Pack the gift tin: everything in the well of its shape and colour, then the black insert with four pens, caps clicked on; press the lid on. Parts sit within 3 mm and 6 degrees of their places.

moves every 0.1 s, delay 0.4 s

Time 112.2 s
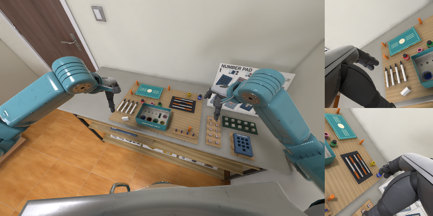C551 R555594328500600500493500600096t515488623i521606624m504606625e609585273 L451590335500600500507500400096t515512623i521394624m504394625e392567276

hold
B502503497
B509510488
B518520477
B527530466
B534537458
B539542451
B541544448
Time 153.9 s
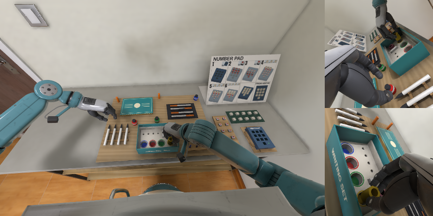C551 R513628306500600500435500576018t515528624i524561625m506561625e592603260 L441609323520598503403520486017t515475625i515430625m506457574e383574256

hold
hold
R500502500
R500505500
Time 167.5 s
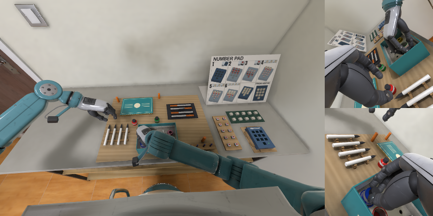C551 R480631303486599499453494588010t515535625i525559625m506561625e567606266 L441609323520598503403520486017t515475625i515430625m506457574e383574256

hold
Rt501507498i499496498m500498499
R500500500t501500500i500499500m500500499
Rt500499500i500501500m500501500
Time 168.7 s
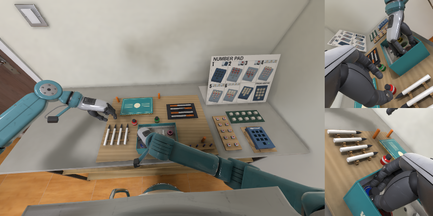C551 R480634303485599499453494588018t514531625i525563625m506565625e567607265 L441609323520598503403520486017t515475625i515430625m506457574e383574256

hold
R499488500t500498500 L492500499
R499476500e495495510 L483500499
R499471500t500499500i501501501 L476500499
R499474501500499499500t500497500i501502500m500503500 L474500499
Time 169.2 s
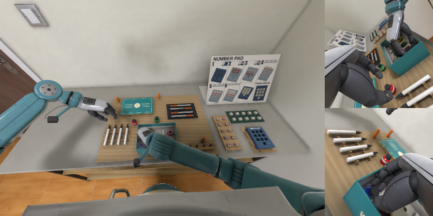C551 R480634303485599499453494588020t514530625i524566625m506564625e567607265 L441609323520598503403520486017t515475625i515430625m506457574e383574256

R496480508501497497500t501495500i500502500m500505500 L477500498
R491487516502493495500t501496500 L482500499
R485493527503489493500i499501500 L490501500
R480497536505486492500
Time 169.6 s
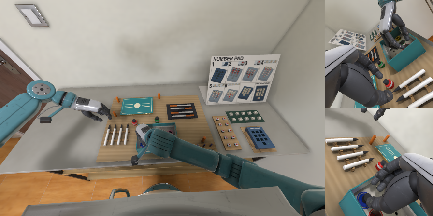C551 R480624303486599499453494588023t514528625i525568626m506565625e565605269 L433609322520598503403520486017t515475625i515430625m506457574e381572253

R477499540506485491500 L500500500
R476500541506485491500
R477500540506485491500e480468531
R478500537505485492500e484461534
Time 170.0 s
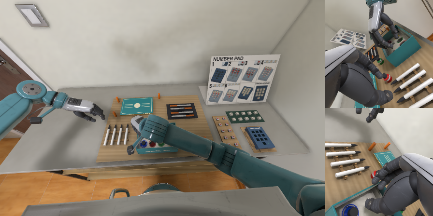C551 R474620314495600502440495580030t515525625i524569625m506569625e558599280 L428609322520598503403520486017t515475625i515430625m506457574e380571252

R484502530504489494500e488465527
R490503521503493496500e492475517
R495503510502496499500e496487508
R498501503
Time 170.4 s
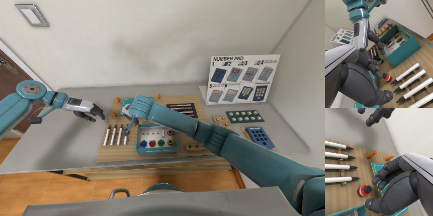C551 R464620331508599510424499564030t515525625i524569625m506569625e549585293 L428609322519598503403520486017t515475625i515430625m506457574e380571252

hold
hold
hold
hold
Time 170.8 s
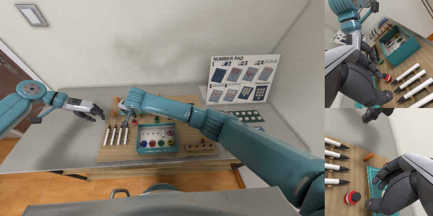C551 R462621337510599514419500559030t515525625i524569625m506569625e546578297 L428609322519598503403520486017t515475625i515430625m506457574e380571252

R500510500e500499501
R500520500500500499500e501498502
R501524500e500498502
R500524500e500498502
R500522500e499497502
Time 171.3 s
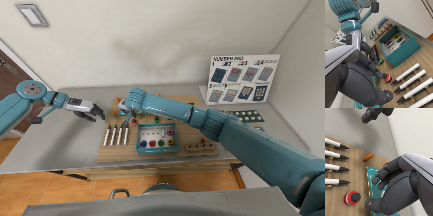C551 R461623337510599514419500559030t515525625i524569625m506569625e547578297 L428609322520598503403520486017t515475625i515430625m506457574e380571252

R500519500e499496502
R500511500e499497501
hold
hold
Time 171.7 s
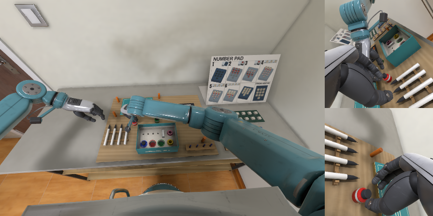C551 R462632337511598514419501559030t515525625i524569625m506569625e546577298 L428609322520598503403520486017t515475625i515430625m506457574e380571252

Rt500504500i500497500m500498500
Rt500506500i500495500m500495500
Rt500506500i500495500
Rt500505500i500495500m500495500
Rt500505500i500495500m500495500
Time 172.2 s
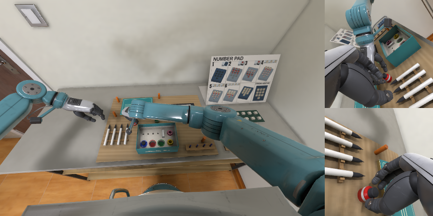C551 R462635337511598514419501559029t515525625i524569625m506569625e546576298 L428609322520598503403520486017t515475625i515430625m506457574e380571252

Rt500505500i500495500m500495500
Rt500505500i500494500m500495500
Rt500502500i500499500m500499500
Rt500507498i499498499m500498499
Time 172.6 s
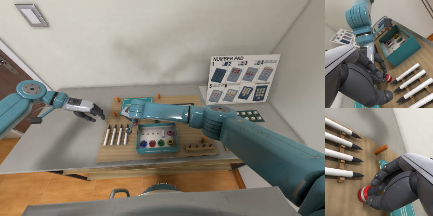C551 R462635337511598514419501559016t515532625i524563626m506563625e546576298 L428609322520598503403520486017t515475625i515430625m506457574e380571252

Rt501513496i499496498m500497498
Rt501515494i499494497m500495497
Rt501513495m500494497
Rt501513496i498492498m500492498
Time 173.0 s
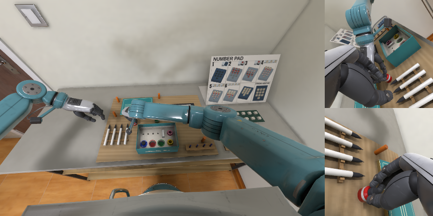C551 R462635337511598514419500559013t515533625i524561626m506561626e546576298 L428609322520598503403520486017t515475625i515430625m506457574e380571252

Rm499493497
hold
R500498500
R500489500
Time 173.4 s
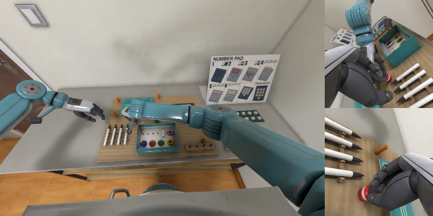C551 R462635337511598514419501559011t515535624i524561625m507561625e546576298 L428609322520598503403520486017t515475625i515430625m506457574e380571252

R500477500500498500500
R500464500500493500500e509479514
R502457498500487500500e513473517
R510461490500484500500e523478514
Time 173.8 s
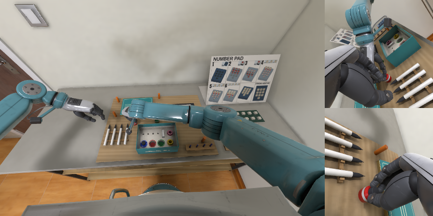C551 R462634336511598514419501559011t515534625i524560626m506560625e547576299 L428609322520598503403520486017t515475625i515430625m506457574e380571252

R519470480500482500500
R528484470499482500500
R533495463499483499500
R536500460499483499500
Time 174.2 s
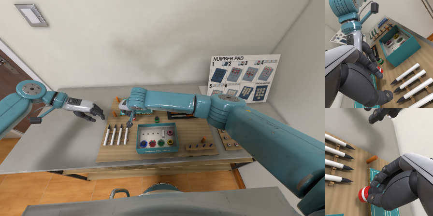C551 R463618335508598516411500545011t515534625i524560626m506560625e553567304 L428609322520598503403520486017t515475625i515430625m506457574e380571252

R537501460499483499500
R537501459499483500500e542497494
R534503461499484500500e538496492
R525515473499486499500
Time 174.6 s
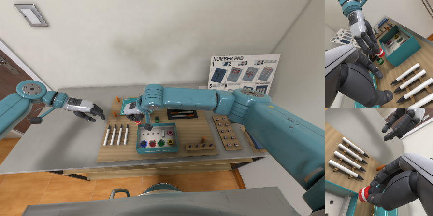C551 R476613321504598518402500521011t515534625i524560626m506560625e570566305 L428609322520598503403520486017t515475625i515430625m506457574e380571252

R513526485499490499500
R505529494499495500500
R501524498500498500500t501514495m500495498
R500514499
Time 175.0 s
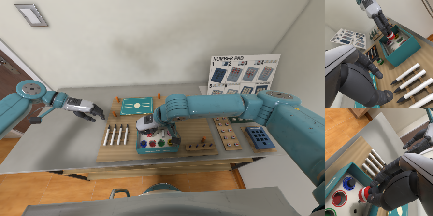C551 R489615306500598518400500498011t515534625i524560626m506560625e585566302 L428609322520598503403520486017t515475625i515430625m506457574e380571252

R500505500
hold
hold
R500503500498500502500
